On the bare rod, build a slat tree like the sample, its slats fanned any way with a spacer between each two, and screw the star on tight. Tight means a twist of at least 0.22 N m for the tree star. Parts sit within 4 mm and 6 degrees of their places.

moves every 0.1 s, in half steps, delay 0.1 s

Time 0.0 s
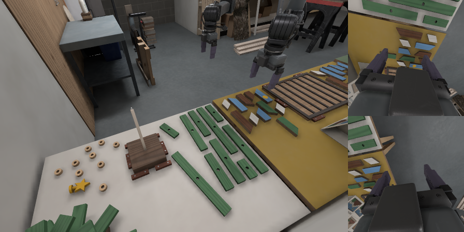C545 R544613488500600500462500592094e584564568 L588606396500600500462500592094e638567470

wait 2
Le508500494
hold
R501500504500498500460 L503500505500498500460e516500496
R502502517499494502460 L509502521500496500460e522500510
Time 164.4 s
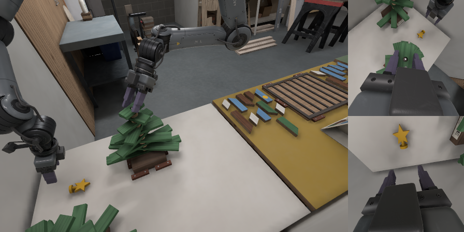C545 R379638313468594486539500408062e362531372 L453599353457572445422500562039e556558409

L499506502500526500500
R500500500 L502506501502522501500
L499504502502514501500
L499502502500508500513
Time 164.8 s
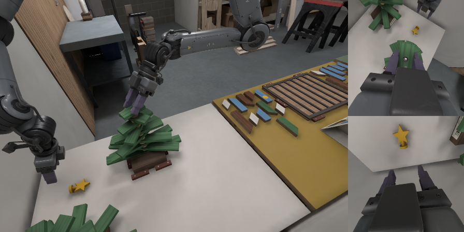C545 R379638313468594486539500408062e362531372 L453600353449572453432500574039e565555399

hold
hold
hold
hold
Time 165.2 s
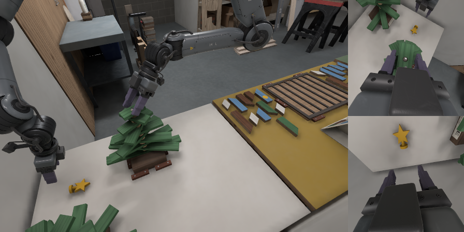C545 R379638313468594486539500408062e362531372 L453600353448572453433500575052e566555398

hold
L512492509
L529482524
L555476542
L575474553502496499500
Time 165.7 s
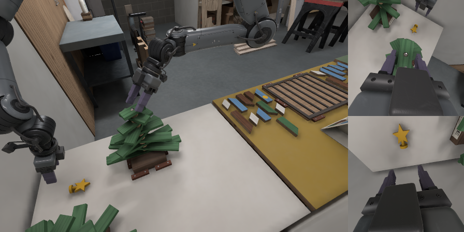C545 R379638313468594486539500408062e362531372 L459597358448572454433500575052e572550401

L588478559503490497500
L592486560503486495500
L594494558506482493500
L597498557508480494500
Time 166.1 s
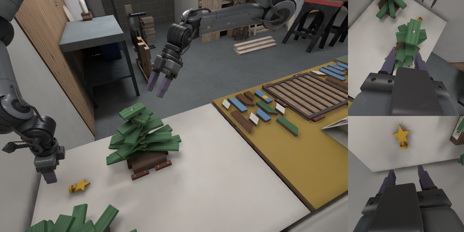C545 R379638313468594486539500408062e362531372 L479593371455575452427500568052e585536408

L597500557508478494500
L597504555508478492500
L597508555508480494500
L596508552505482495500
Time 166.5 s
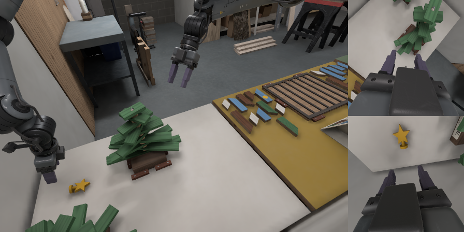C545 R379638313468594487539500408062e362531372 L501594383466580451417499556052e595521409

L583508545505486495500
L567508536505490495500
L547506525502494499500
L529504516
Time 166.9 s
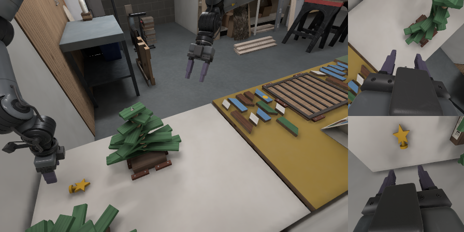C545 R379638313468594486539500408062e362531372 L516595391472582451413500549052e600511405

L512502507
hold
hold
R500504500 L500504500e499508498
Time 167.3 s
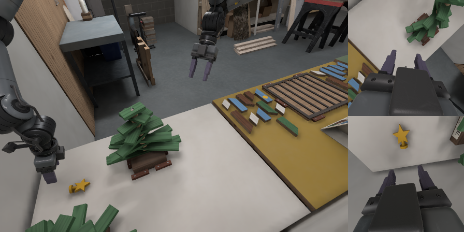C545 R379638313468594486539500408062e362531372 L518595392472582451413500549052e601510404

R500516500e498516499 L500516500e498522499
R500532500e498530499 L500532500e498536501
R500544500e499542502 L500544500e498546501
R500552500e504548501 L500552500e498550501
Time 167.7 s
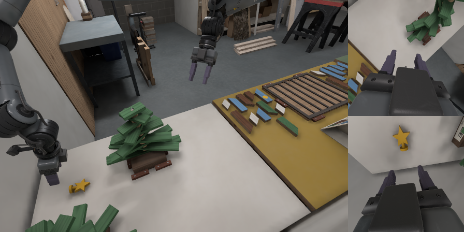C545 R379645313468594486539500408062e362537372 L518602392472582451413500549052e601517404

R500556500e504548501 L500554500e498550501
R500550500e502546501 L500550500e498548501
R500544500e498544501 L500544500e499546502
R500540500e498542501 L500540500e500544500
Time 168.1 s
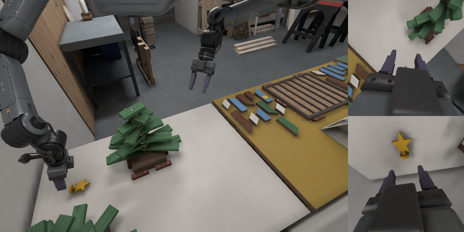C545 R379656313468594486539500408062e362548372 L518613393472582451413500549052e600528404

R500532500e493538502 L500532500e500540500
R500518500e493524502 L500520500e500526500
Le500510500
hold
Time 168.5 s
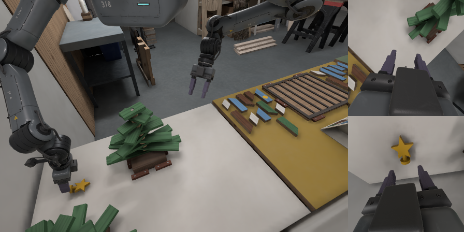C545 R379660313468594486539500408062e361554372 L518618393472582451413500549052e601534404

L501500498
hold
hold
R500506500497500503500
R500512500495500511500
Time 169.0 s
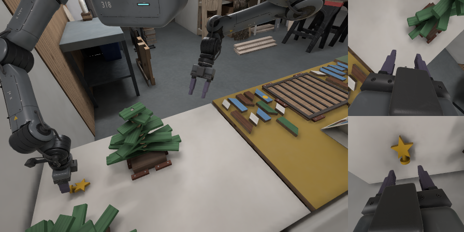C545 R379661313467593486539500408062e362554372 L517618392472582451413500549052e601533404

R499518502492500521500
R500520500489500526500
R498520499486500529500
R498520499485498531500
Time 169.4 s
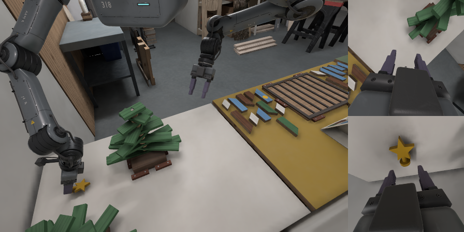C545 R379665313451585479539500408062e369558370 L518618392472582451413500549052e601533404

R500518500488498528500
R500514500490500522500
R500512500492500516500
R500514500495500511500
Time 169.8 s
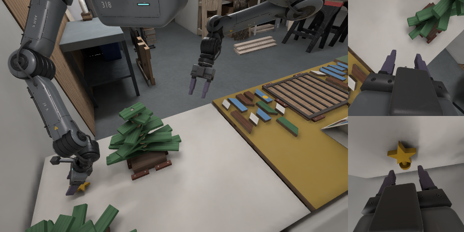C545 R379668313437573472540500408062e379562370 L518618392472582451413500549052e601533404

R500524500
R499532502499500502500
R499528502
R502518501500500500460
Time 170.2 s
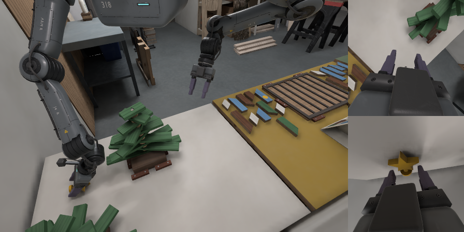C545 R379674313435571472540500408062e385565370 L518618392472582451413500549052e601533404

R501508498500500500460
R500504500500500500460 L500500500
R500502500500500500460
R500500500500500500460
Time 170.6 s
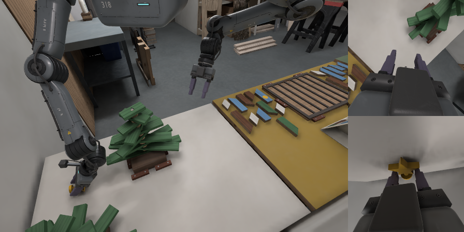C545 R379676313435571472540500408039e387566370 L518618392472582451413500549052e601533404

R500500500500500500490
R498500499500500500490
R500500500500500500490
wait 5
R500486500
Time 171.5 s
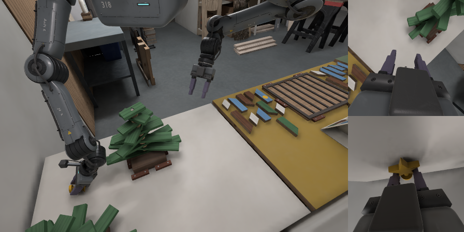C545 R379675313435571472540500408038e387566370 L518618392472582451413500549052e601533404

R499474502
R499466504501502498500
R500464508502504494500
R502466509505510489500
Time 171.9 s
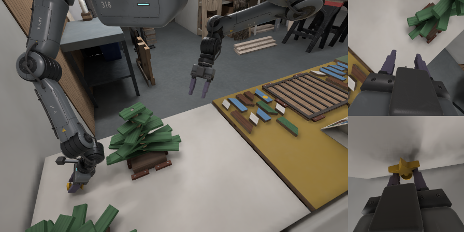C545 R379669314436572473538499408038e379563370 L518618392472582451413500549052e601533404

R500474508507516483500
R501478511508520477500
R502480515509522473500e471490507
R502482517508524471500
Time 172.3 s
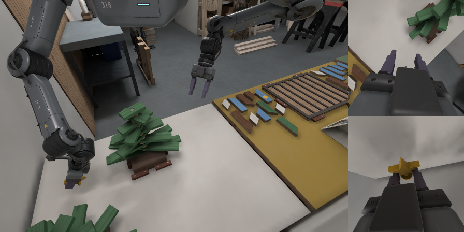C545 R380663317446583486525499403038e372561372 L518618392472582451413500549052e601533404

R504484516506524470500
R503488519506524470500
R503490519503524472500
R503492519501524471500
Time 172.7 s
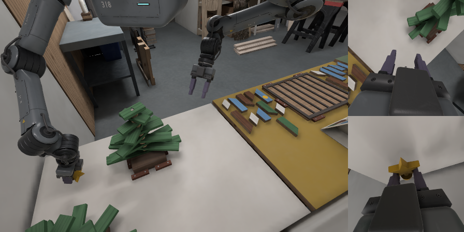C545 R380660321464593497506499400038e365561376 L518618392472582451413500549052e601533404

R505494520502524469500
R504494518500524469500
R504496518498524470500
R505498520497522472500
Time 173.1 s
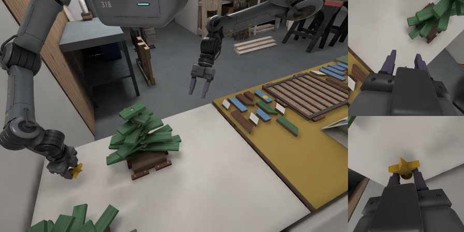C545 R381659325486599501488500401038e357561383 L518618392472582451413500549052e601533404

R505498520495524472500
R504500518494524469500
R502500517493524471500
R504500518491524473500
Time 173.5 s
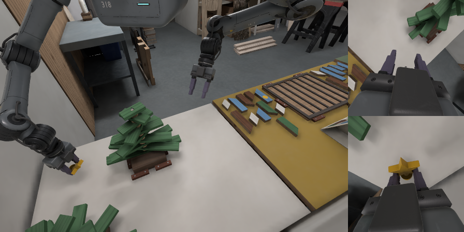C545 R382658329508600497470500405038e350562394 L518618392472582451413500549052e601533404

R506500518489524472500
R503502519489522472500
R503502519487522472500
R504504518484524473500
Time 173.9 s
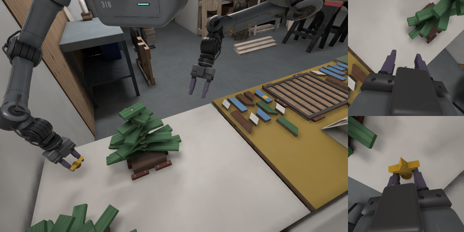C545 R383659333527595486453500412038e344562408 L518618392472582451413500549052e601533404

R503506519484524475500
R505506520484524475500
R506506518483524477500
R504510518481524476500
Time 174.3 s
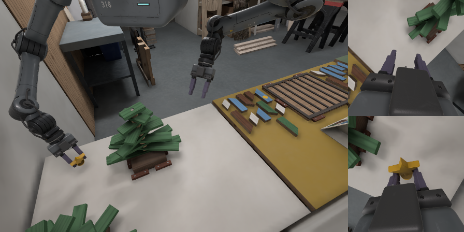C545 R384660337540586468438500422038e342563422 L518618392472582451413500549052e601533404

R504512518479524478500
R503514519478524480500
R504516518478524480500
R503518513480522482500
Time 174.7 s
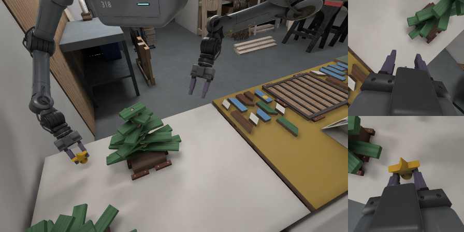C545 R385663341545572448425500434038e344565435 L518618392472582451413500549052e601533404

R503520511481520485500
R501520511483518487500
R501522511488512493500
R502532507493506496500
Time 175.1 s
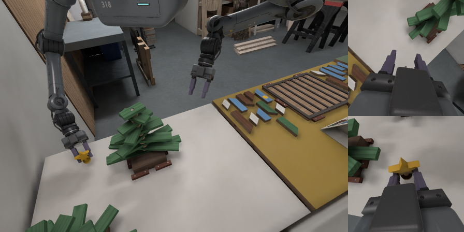C545 R385667343544561434417500444038e349569441 L518618393472582451413500549052e601533404

R503540505
R503532505
R499520502
R498510501
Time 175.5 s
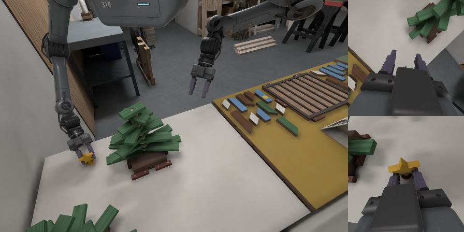C545 R386674344544560433416500445038e353573439 L518618392472582451413500549052e601533404

hold
hold
R500502500
R501506498
R501506498
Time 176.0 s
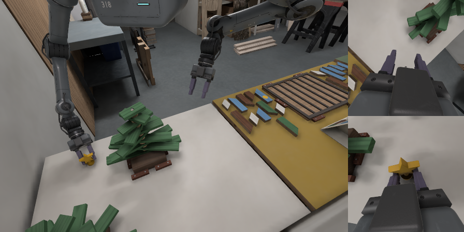C545 R385675344544560433417500445038e354573438 L518618392472582451413500549052e601533404

R500504500500500500524
hold
hold
hold
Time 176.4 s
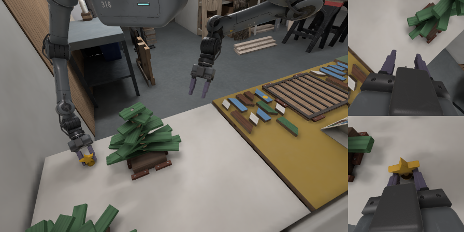C545 R385676344544560433417500445052e354573438 L518618392472582451413500549052e601533404

hold
hold
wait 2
R495486509
R489472520
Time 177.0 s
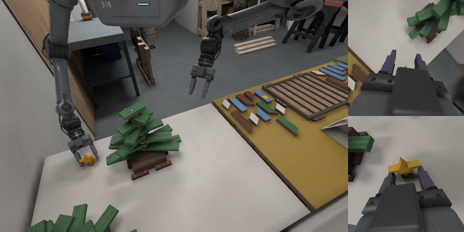C545 R385675344544560433417500445062e353572439 L518618392472582451413500549052e601533404

R480460530
R477452533
R483460526502496501500
R490474516505490503500
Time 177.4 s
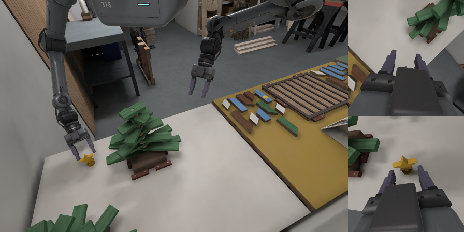C545 R381666351544560434417500445062e346565447 L518618393472582451413499549052e601533404

R494480509509480506500
R494482509512474509500
R494484509513470512500
R495486509513468512500
